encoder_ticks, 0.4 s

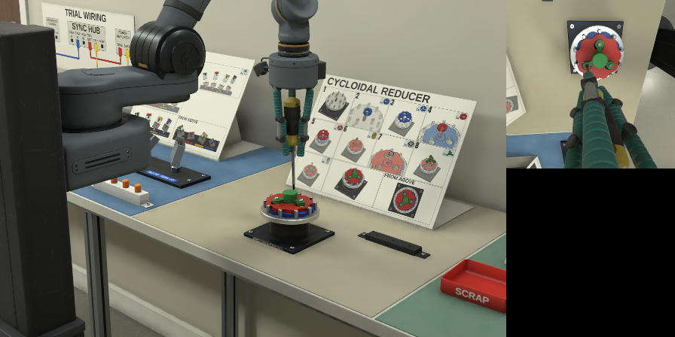R joints 21 -14 25 124 -10 35 31, 509 -91 186, 1 -1 -100, -72 -69 0, 26. Torso joints 892. Base. Camera -650 -1079 655, 69 65 -32, 69 -72 1
2283,1886,2333,3463,1939,2447,2405,26,892,0,0,2048

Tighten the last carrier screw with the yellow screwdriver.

2365,1772,2340,3445,1937,2461,1809,0,892,0,0,2048
